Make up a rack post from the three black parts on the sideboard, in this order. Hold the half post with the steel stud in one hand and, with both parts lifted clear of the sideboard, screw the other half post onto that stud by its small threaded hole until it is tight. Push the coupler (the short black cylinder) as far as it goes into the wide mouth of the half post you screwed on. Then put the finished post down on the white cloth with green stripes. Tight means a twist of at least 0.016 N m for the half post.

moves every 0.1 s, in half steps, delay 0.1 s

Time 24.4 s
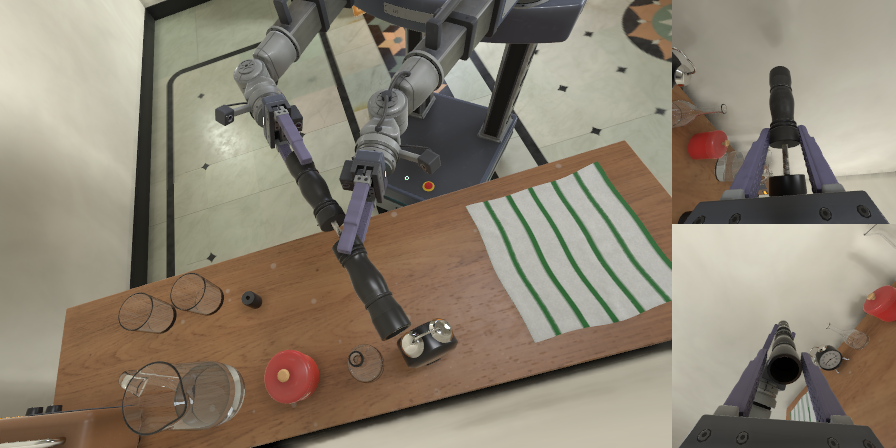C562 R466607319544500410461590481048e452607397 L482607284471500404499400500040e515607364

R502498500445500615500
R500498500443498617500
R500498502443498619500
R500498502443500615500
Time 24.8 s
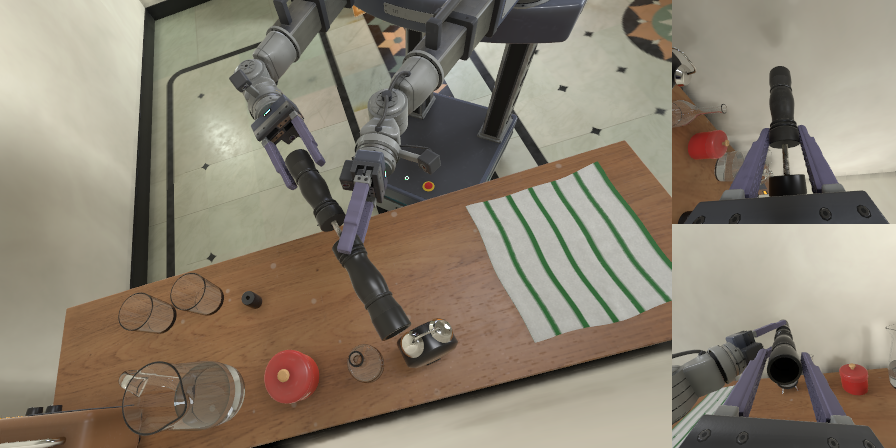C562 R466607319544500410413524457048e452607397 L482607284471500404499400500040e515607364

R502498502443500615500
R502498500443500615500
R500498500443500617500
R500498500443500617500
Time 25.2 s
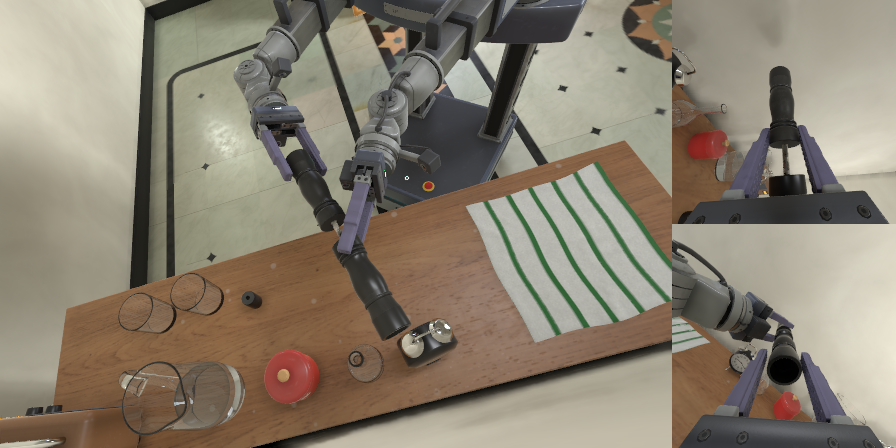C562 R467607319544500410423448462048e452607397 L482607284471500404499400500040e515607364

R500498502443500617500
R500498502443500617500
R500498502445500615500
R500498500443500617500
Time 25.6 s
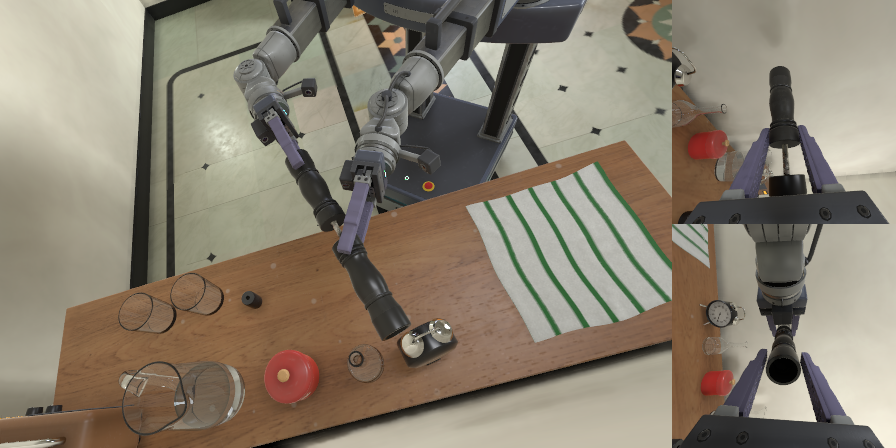C562 R467607319544500410488401494048e452607397 L482607284471500404499400500040e515607364

R500498500443500617500
R502498500445500617500
R502500502443500617500
R500498502445500617500
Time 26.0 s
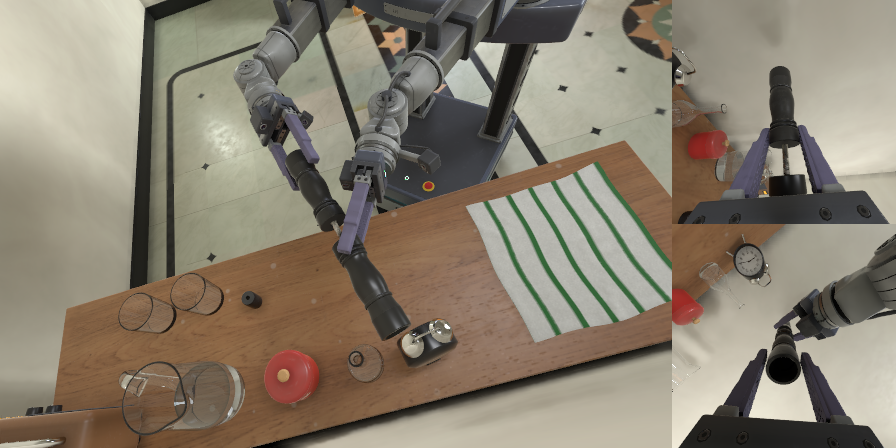C562 R467607319544500410569436534048e452607397 L482607284471500404499400500040e515607364

R500498502443500617500
R500498500443500615500
R500498500443500617500
R500498500443500617500
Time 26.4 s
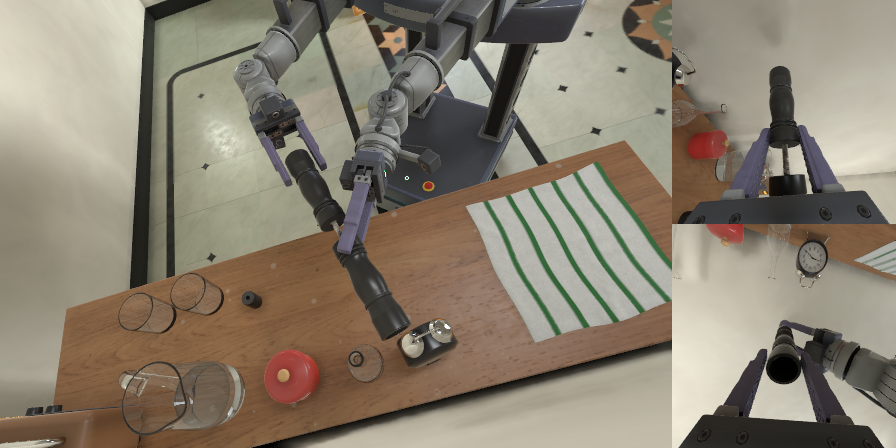C562 R466607319544500410588521543048e452607397 L482607284471500404499400500040e515607364

R500498502443500617500
R502498502443500617500
R502498502446500608460
R502498500465500571460
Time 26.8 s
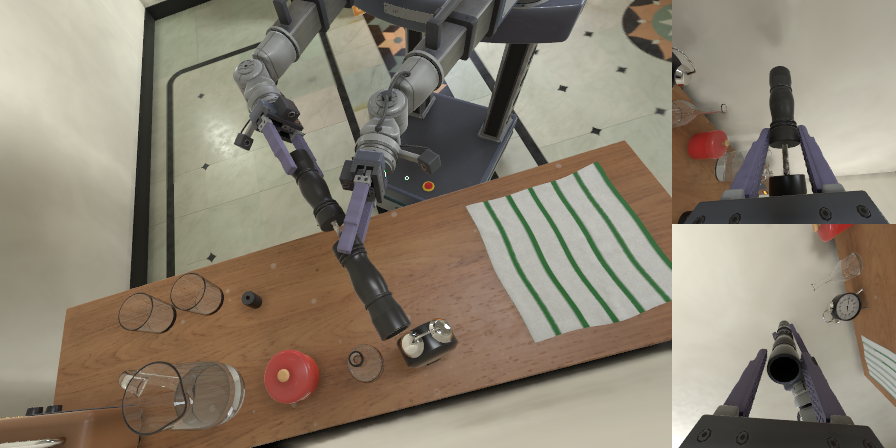C562 R467607319544500410541589520048e452607397 L482607284471500404499400500040e515607364

R500498500484500531460
hold
R500498502500500500460
hold
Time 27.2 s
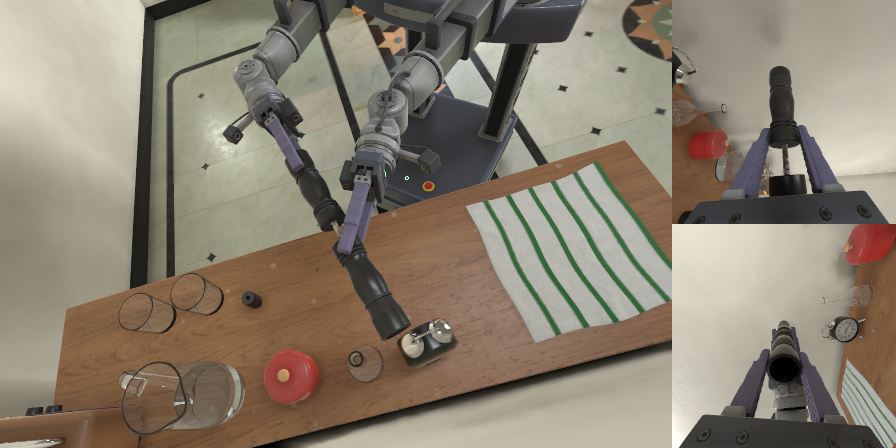C562 R467607319544500410519598509040e452607397 L482607284471500404499400500040e515607364

hold
hold
R500498502521500456500
R500498502543500410500
R500498502555500385500
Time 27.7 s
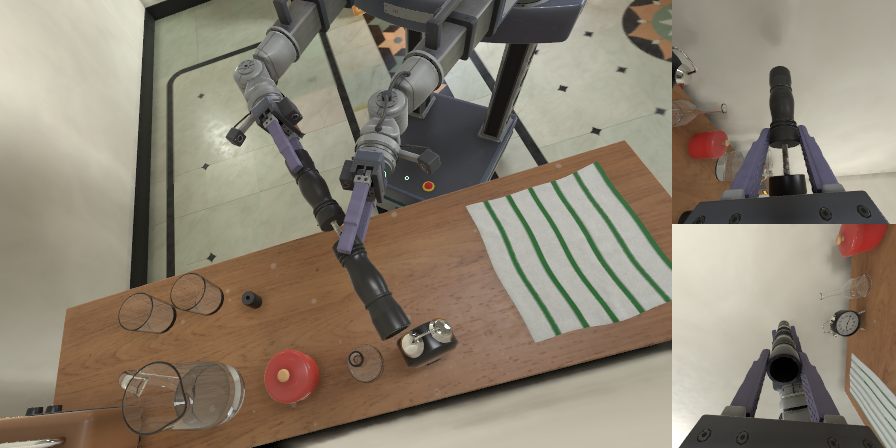C562 R467607319544500410537591518040e452607397 L482607284471500404499400500040e515607364

R500498500555500383500
R500498500557500381500
R500498500557500383500 L500498500500500500500
R500498502555502385500
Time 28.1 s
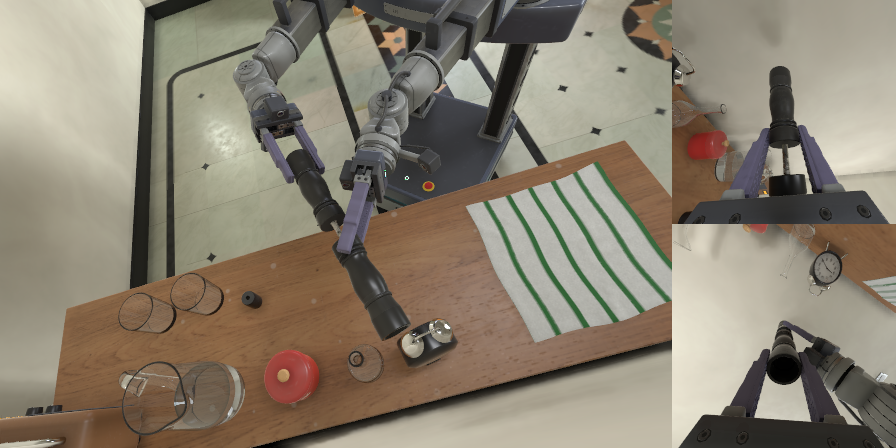C562 R467607319544500410587524543040e452607397 L482607284471500404499400501040e515607364

R500498502557502383500
R500498502557502381500
R500498500555500383500
R500498500555502385500
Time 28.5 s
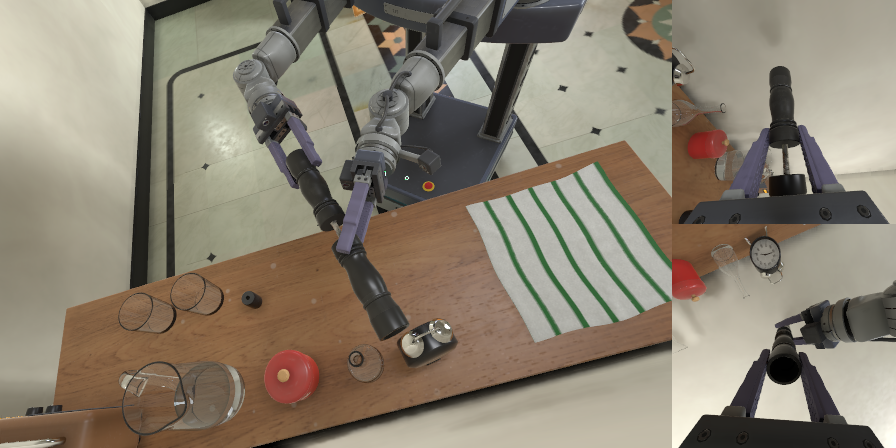C562 R467607319544500410571439535040e452607397 L481607284470500405499400500040e516607364

R500498500557502383500
R500498500557502383500
R500498500557502383500
R500498502557502383500
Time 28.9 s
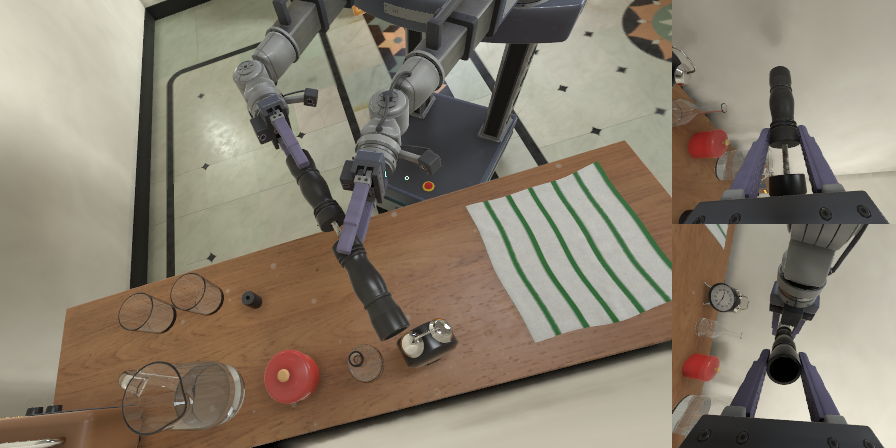C562 R467607319544500410502400501040e452607397 L482607284471500404499400500040e516607364

R500498502557502383500 L502496502
R500498502557502383500
R500496500555502383500
R500496500555502385500
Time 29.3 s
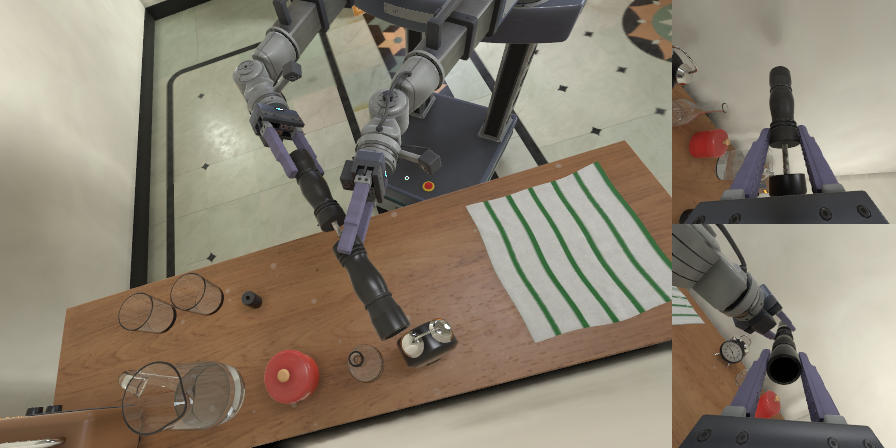C562 R467607319544500410431436465040e452607397 L482607284471501404499400499040e516607364

R500496500557502383500 L500494500496498498500
R500496500555502383500
R500496502557502381500
R500496502557502381500
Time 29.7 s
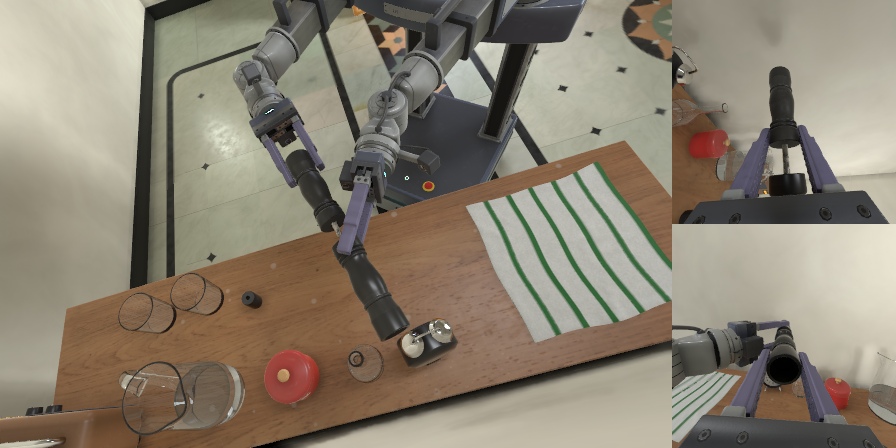C562 R467607319544500410412520457040e452607397 L482607284471501404499400499040e515607364

R500496502557502381500
R500496500555502385500
R500496500552502392510
R500498500535502429508
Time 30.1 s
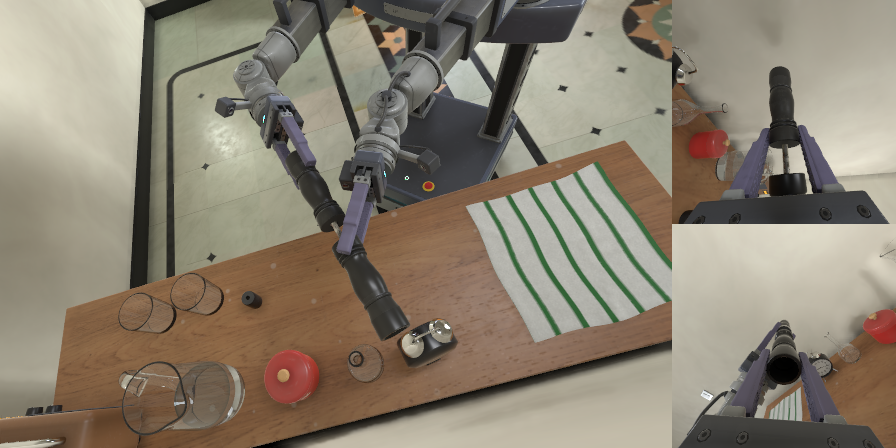C562 R467607319544500410459589480040e452607397 L482607284471501404499400500040e515607364

hold
R500498502502500494500
R500496502496500506500
R500498502477500546500
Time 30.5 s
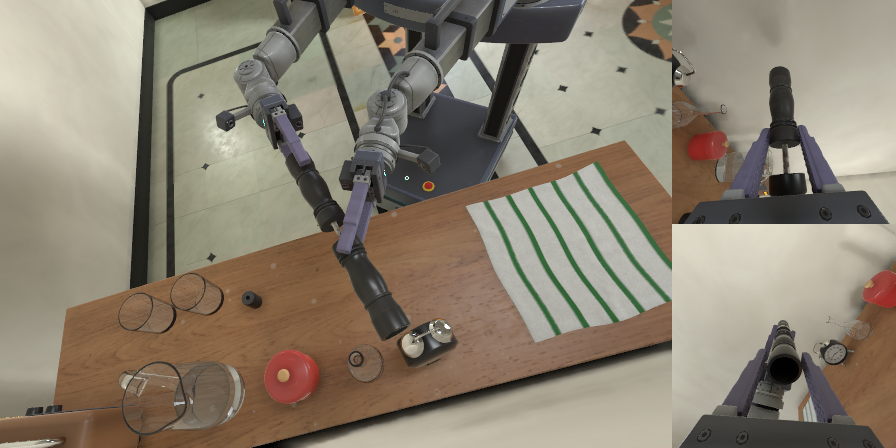C562 R467607319544500410480598490049e452607397 L482607284472500404498400501040e515607364

R500498500457500588500 L500498502500500502500
R502498500446500610500
R502498502445500615500
R500498502443500617500
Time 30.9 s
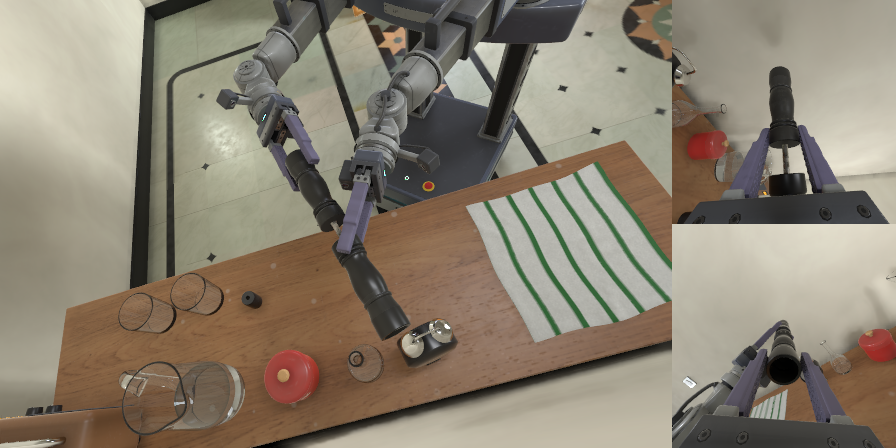C562 R467607319544500410431564467048e452607397 L482607284472500404499400500040e515607364

R500498502443500615500
R500498500443500617500
R502498500443500619500
R500498500443500619500
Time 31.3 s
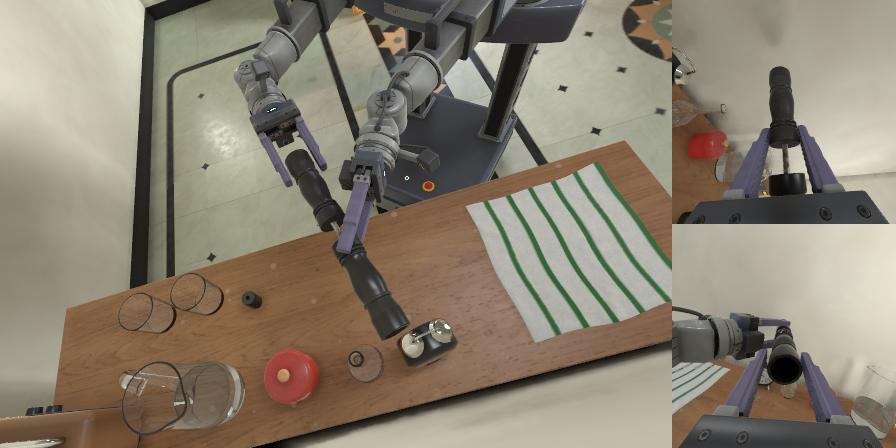C562 R467607319543500410412479457048e452607397 L482607284472500404499400500040e515607364

R500498502445498615500
R500498502443498617500
R500498500443500617500
R500498500441500619500
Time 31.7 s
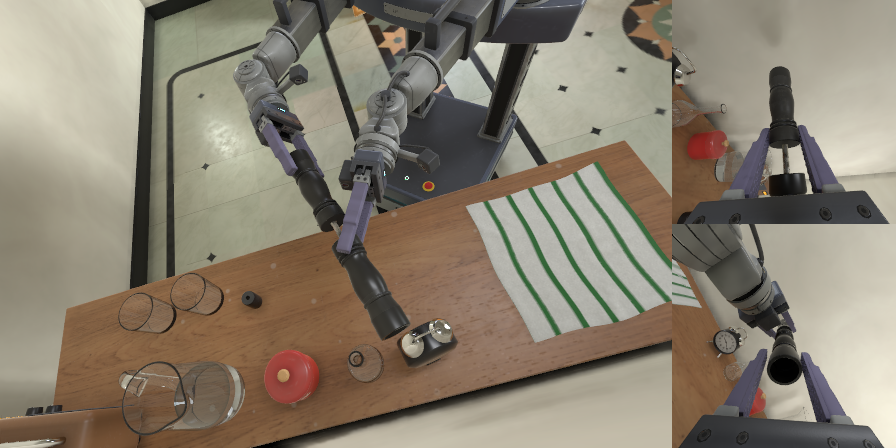C562 R467607319544500410459411480048e452607397 L482607284472500404499400500040e515607364

R502498502443500617500
R500498502443500617500
R500498502443500617500
R500498500443500617500
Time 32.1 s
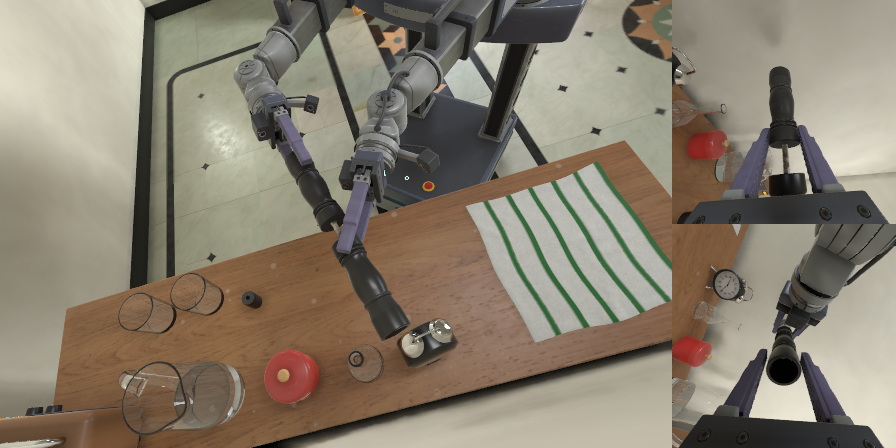C562 R467607319544500410538409518048e452607397 L482607284472500404499400500040e515607364

R502498500443500617500
R502498500445500615500
R500498502445500615500
R500498502443500617500
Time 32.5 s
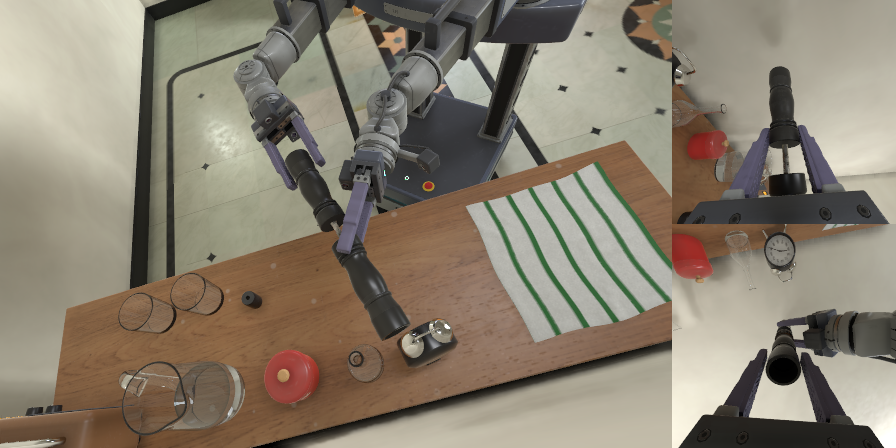C562 R467607319544500410587476543048e452607397 L482607284472500404499400500040e515607364

R500498502443500617500
R500498500443500617500
R500498500443500617500
R500498502443500615500
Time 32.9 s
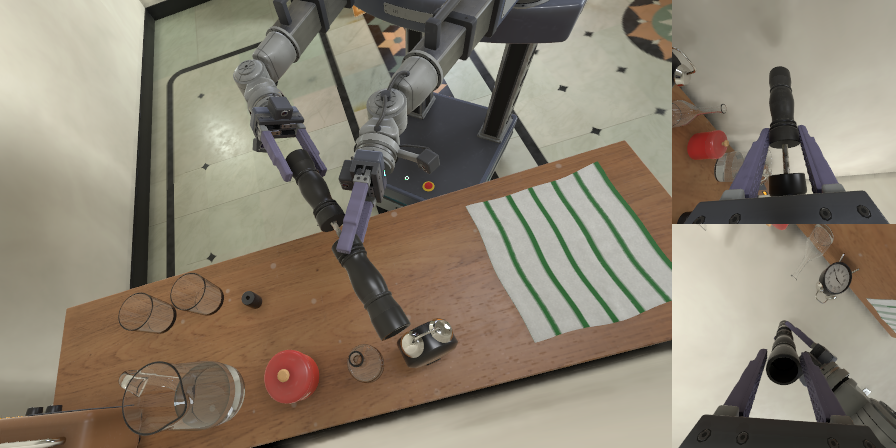C562 R467607319544500410571561535048e452607397 L482607284472500404499400500040e515607364

R502498502446500608460
R502498502465500571460
R500498500484500531460
R500498500
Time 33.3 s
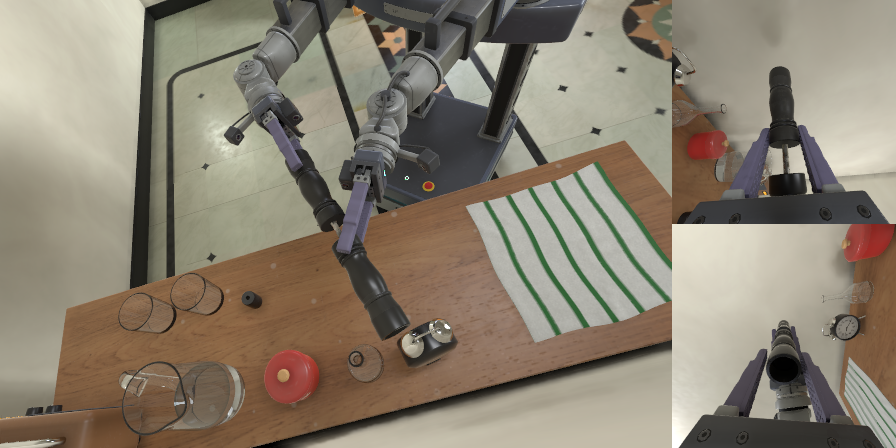C562 R467607319544500410520597510048e452607397 L482607284472500404499400500040e515607364

hold
R502498502500500498460
R502498502500500498490
R500498502500500500490
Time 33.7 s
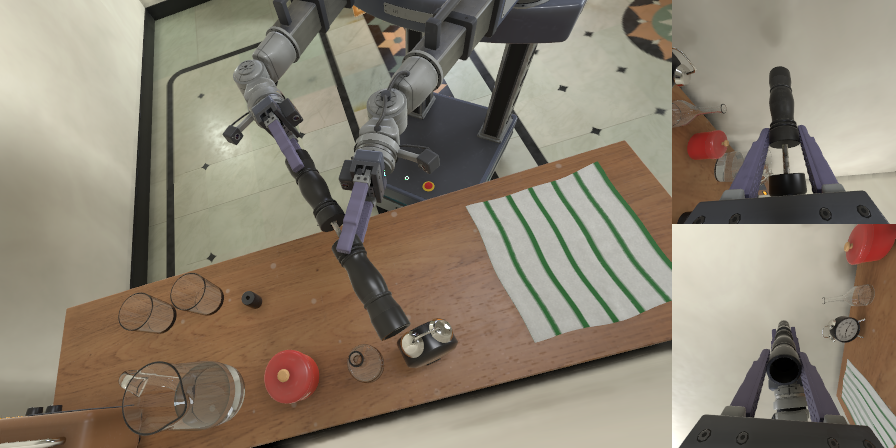C562 R467607319544500410520598510040e452607397 L482607284471500404499400500040e515607364

R500498502500500500490 L502500500500500500500
hold
L502498500
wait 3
R500498500521500456500
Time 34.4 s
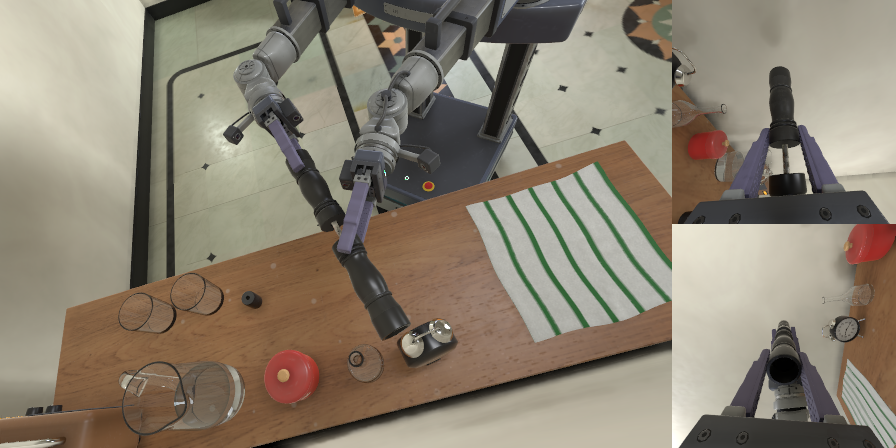C562 R467607319544500410520598510040e452607397 L482607284471500404499400500040e515607364

R500498500543500410500
R500498502555500385500
R500498502557502383500
R500498502557502381500
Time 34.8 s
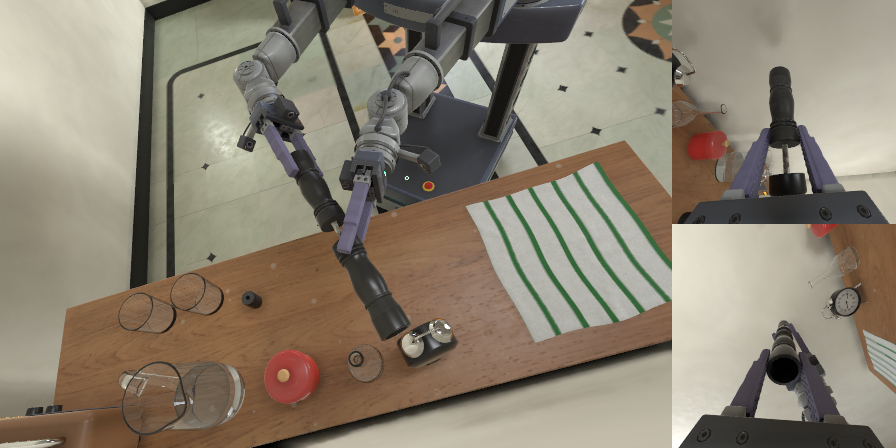C562 R467607319544500410562573530040e452607397 L482607284471500404499400500040e515607364

R500498500557500383500
R500498500555500383500
R498498500555502385500
R498498502557502383500
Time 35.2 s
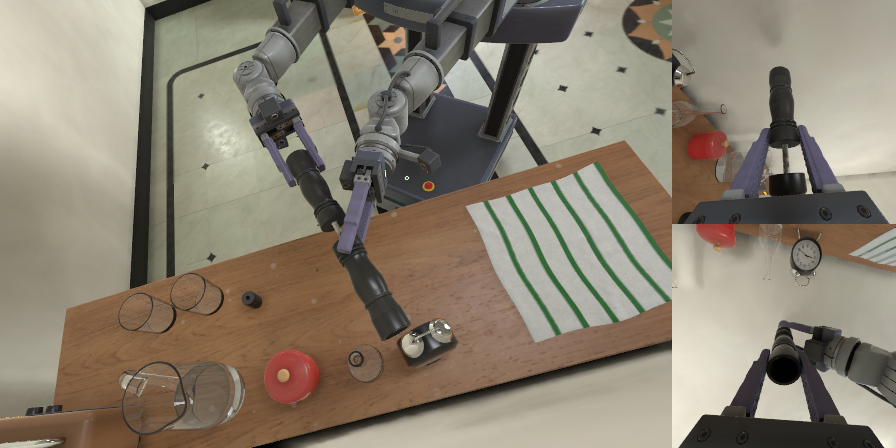C562 R467607319545500411589491544040e452607397 L482607284471500404499400501040e515607364

R500498502557502383500
R498498500557502383500
R498498500557502383500
R498498500557502383500
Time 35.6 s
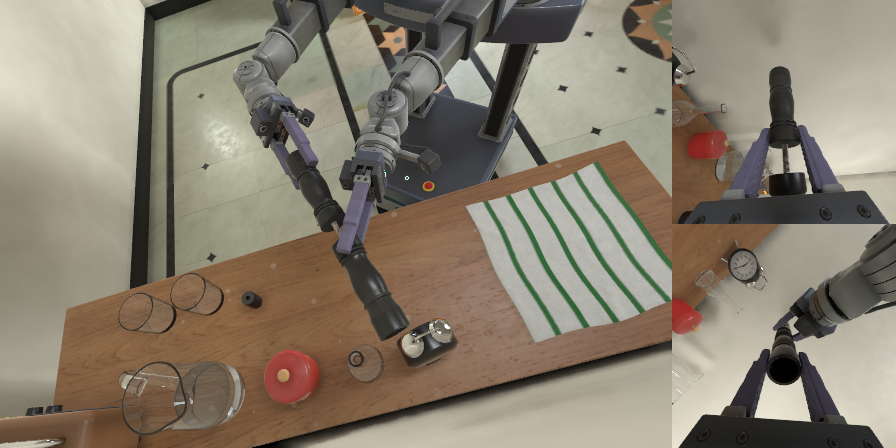C562 R467607319545500411549416524040e452607397 L482607284471500404499400500040e515607364

R500498502557502381500
R500498502557502383500
R500498502557502383500
R500498500557502385500
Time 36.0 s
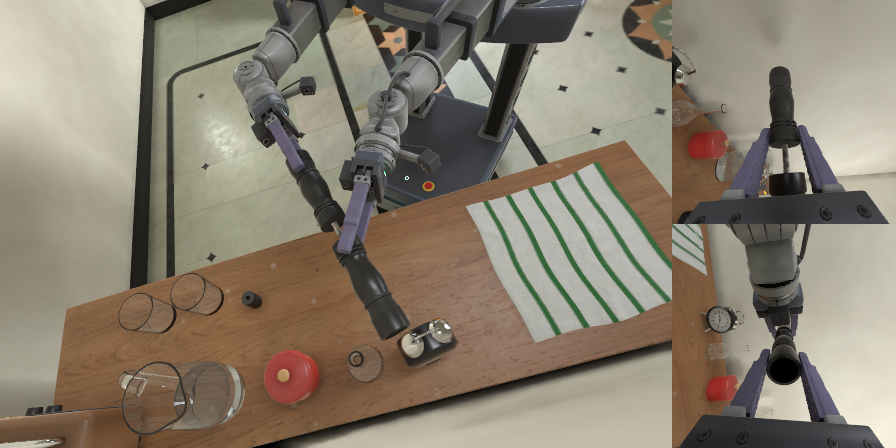C562 R467607319544500410472405486040e452607397 L482607284471500404499400500040e515607364

R500498500557502385500
R500498500557502383500
R500498502557502381500
R500498502557502383500
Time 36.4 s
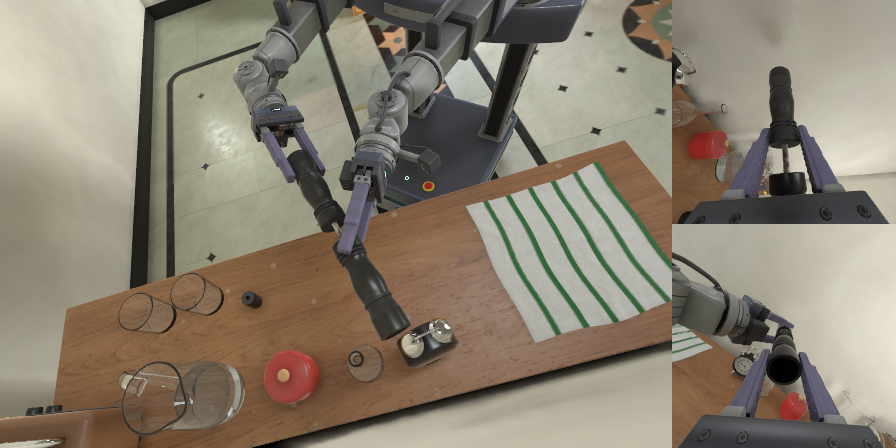C562 R467607319544500410416465458040e452607397 L482607284471500404499400500040e515607364

R500498502557502383500
R500498500555502385500
R498498500557502383500
R498498500557502383500
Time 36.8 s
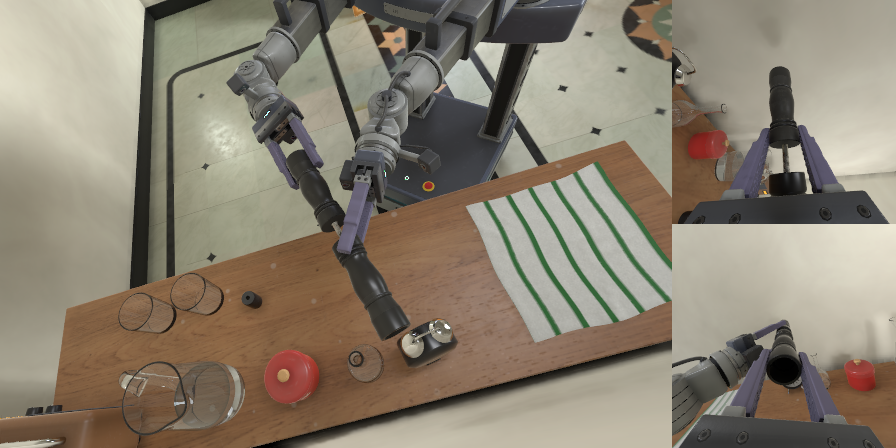C562 R467607319544500410423552462040e452607397 L482607284471500404499400500040e515607364

R498498502554502392510
R500498502535502429508
R500498502514502471500
R500498502504502494500
